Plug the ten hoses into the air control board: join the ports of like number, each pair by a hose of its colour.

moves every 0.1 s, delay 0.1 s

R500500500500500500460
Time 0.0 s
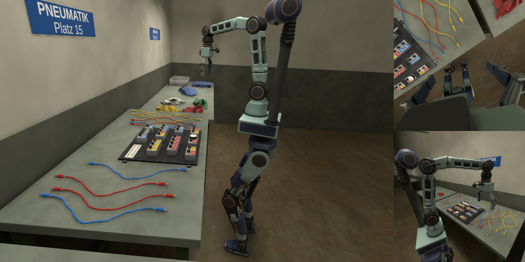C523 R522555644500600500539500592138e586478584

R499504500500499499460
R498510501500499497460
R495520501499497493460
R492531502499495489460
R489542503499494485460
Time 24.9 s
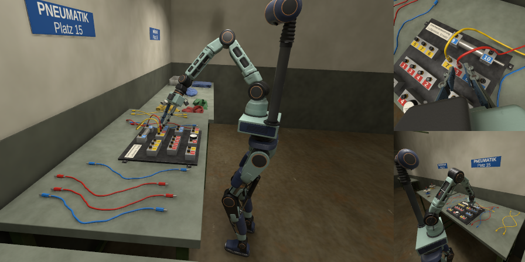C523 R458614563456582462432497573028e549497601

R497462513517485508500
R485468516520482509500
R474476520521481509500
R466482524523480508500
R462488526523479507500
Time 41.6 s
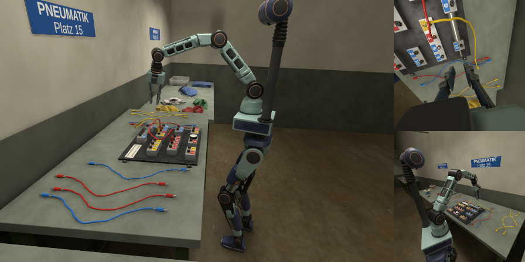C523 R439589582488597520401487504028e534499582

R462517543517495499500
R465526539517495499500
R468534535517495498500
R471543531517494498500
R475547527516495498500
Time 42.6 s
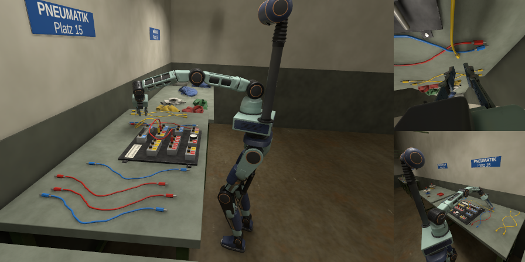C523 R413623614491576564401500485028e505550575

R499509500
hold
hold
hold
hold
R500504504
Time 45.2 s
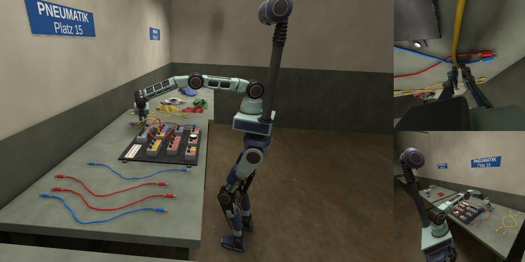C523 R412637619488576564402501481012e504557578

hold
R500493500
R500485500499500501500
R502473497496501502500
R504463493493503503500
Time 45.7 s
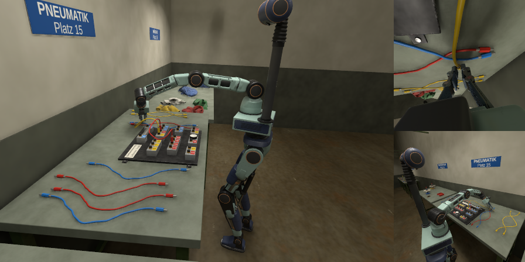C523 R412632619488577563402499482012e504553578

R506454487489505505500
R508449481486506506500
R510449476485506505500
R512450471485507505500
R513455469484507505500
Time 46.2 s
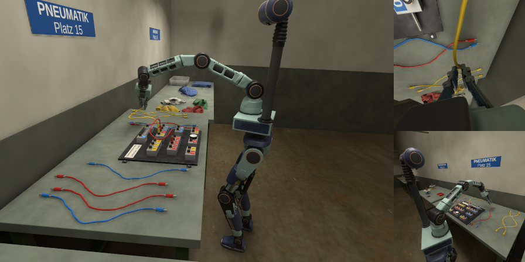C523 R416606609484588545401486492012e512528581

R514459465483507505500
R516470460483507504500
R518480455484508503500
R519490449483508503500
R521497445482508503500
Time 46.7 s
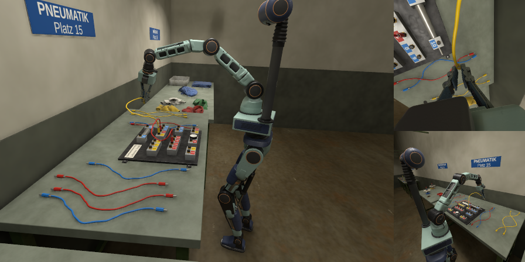C523 R424589587479596520404476512012e524509583

R522500445483508502500
R522500444482508502500
R522500443482508501500
R523500444482507501500e517486496
R522500444482507500500e515488496
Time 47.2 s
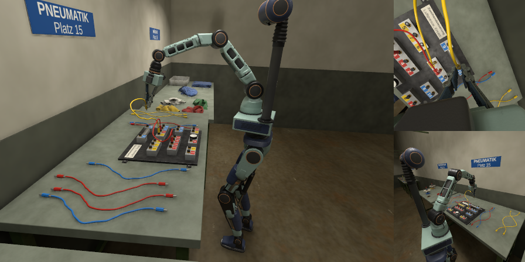C523 R437589553474596489409480536012e536497581

R522500445483507500500e512490499
R522499445482507499500
R521498446482507499500
R518497452484507499500
R516496458486505499500
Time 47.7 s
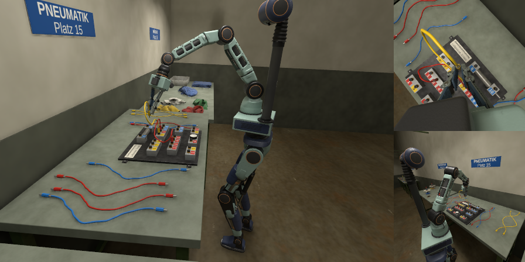C523 R447589526471589465415492551012e541493581

R512496470490503499500
R507497483494502499500
R503498492
R501499498
hold
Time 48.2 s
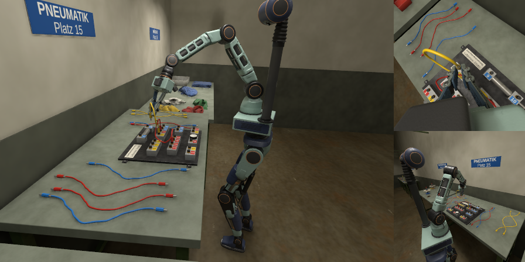C523 R451587514470584455417500556012e543492581

hold
hold
R500507500
R501516500
R501528499
R502538499
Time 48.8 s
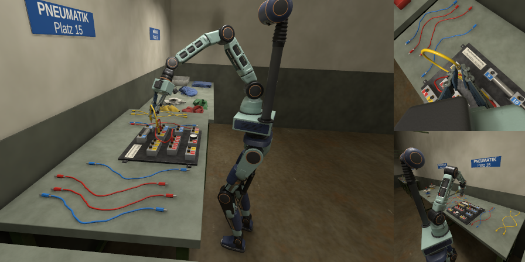C523 R451594514470584455417500556012e540494581

R502543499
R502542500
R501533500
R501521500
R501512501
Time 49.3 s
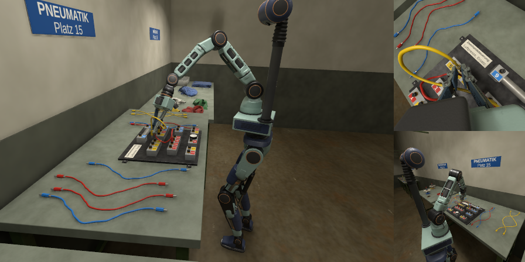C523 R452612513470584455417501556012e533500582

R500507501
R500503500
hold
hold
hold
hold
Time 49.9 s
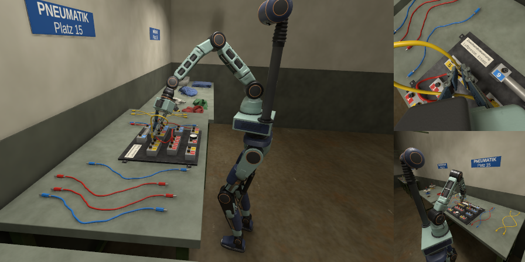C523 R452615513470584455417500556012e531502582

R500502502499500500500
R499505503498500501500
R499507502
R500507500499500500500
R501507499
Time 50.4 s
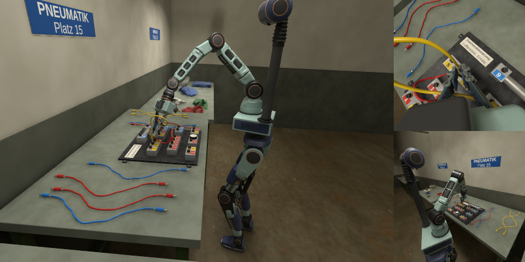C523 R452617514470583454417501556012e529503584

R501507500
R500506500
R500504500501500500500
R500504499
R500505499
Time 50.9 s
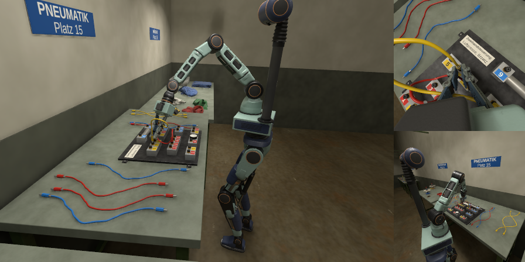C523 R452619514470583454417501556012e528504584

hold
hold
R499510500501500499500
R499515500
R499517499501500499500
R500519500502500498500
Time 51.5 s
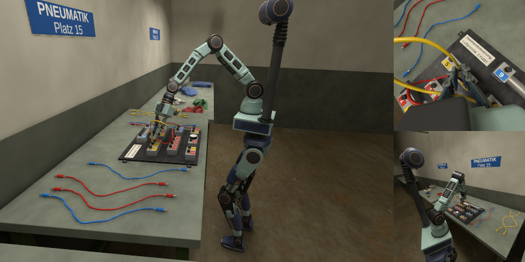C523 R451621514469583454417500556011e527505584

R500520500
R500521500
hold
hold
R500511501501500497500
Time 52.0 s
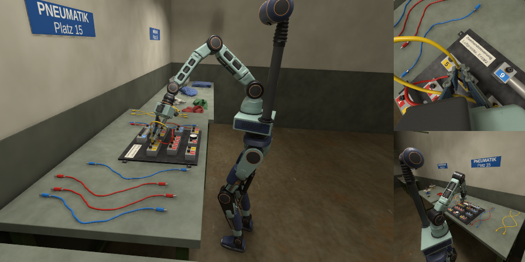C523 R451622514469583454417500556010e526506584

R501504501501500498500
R501500501501500499500
R501497501
R501497501500500499500
hold
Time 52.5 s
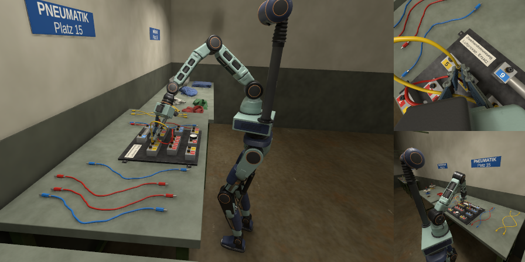C523 R451622514469583453417501555011e527506585

hold
R500506500501500499500
R500514499503500499500
R500519499
R499523499
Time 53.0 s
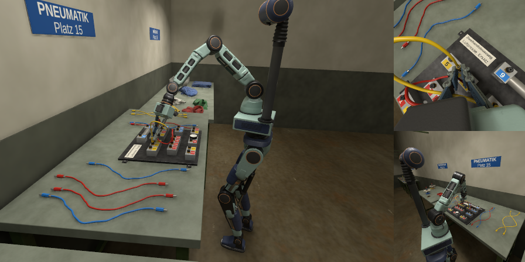C523 R451622514469583454417500556010e526506584

R499523499502500497500
hold
R499523499
R499521499
R499513499502500498500
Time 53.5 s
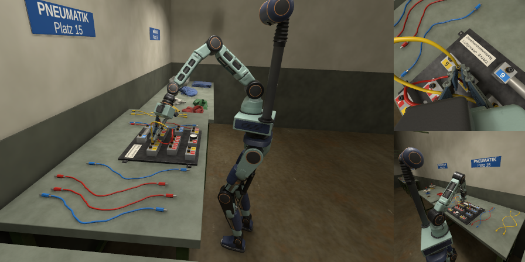C523 R451622514469583453417500555010e526507585

R500505499501500498500
R500501499
R500499499501501499500
hold
hold
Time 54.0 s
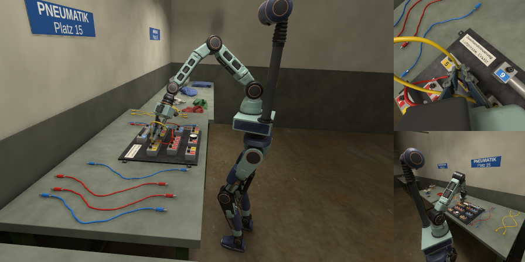C523 R451622514469583454417500556010e527506584

R500499500500500500517
hold
hold
hold
hold
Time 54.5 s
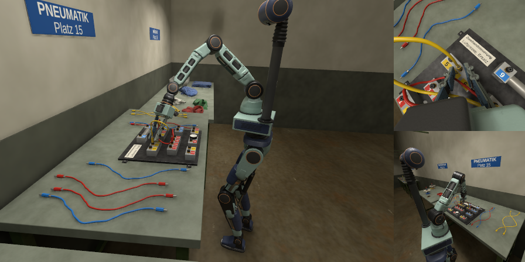C523 R451622514469583454417500556028e527506584

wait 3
R501497501
R502492502
R503484504
R503478506
R502472506
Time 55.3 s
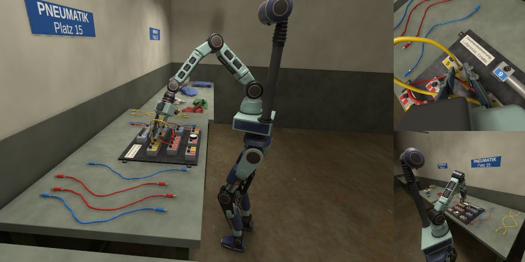C523 R452616515469583454417500556028e531502586

R502468505e519483499
R502466502
R501466501
R500469500
R499473500
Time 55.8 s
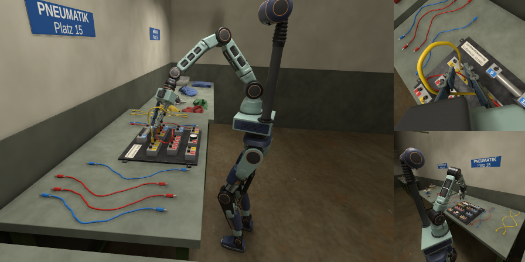C523 R453599517469583454417500556028e541493585

R500481500
R500489500
R500495500
hold
hold
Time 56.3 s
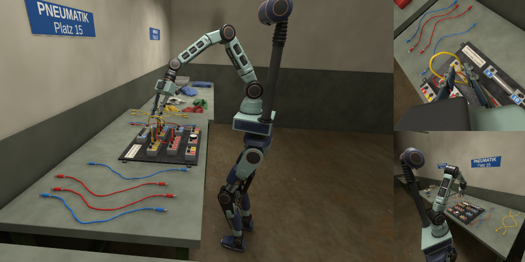C523 R454591517469583454417500556028e544491585

hold
hold
hold
R500496500499503498494
R499491500498507497500
R498486503497512496500
